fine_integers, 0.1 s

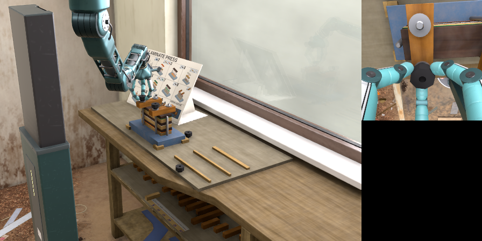R 455 396 196, 0 0 -100, -53 -85 -1, 29, tips 0 -22 152, 20 11 152, -20 12 152. Base. Camera -486 -1535 926, 48 80 -37, 86 -51 0
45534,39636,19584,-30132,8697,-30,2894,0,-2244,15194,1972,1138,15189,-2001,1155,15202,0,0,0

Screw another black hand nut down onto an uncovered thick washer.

45480,39552,19672,-30176,8853,5,2860,0,-2330,15187,2072,1138,15189,-2101,1155,15202,-2,0,3
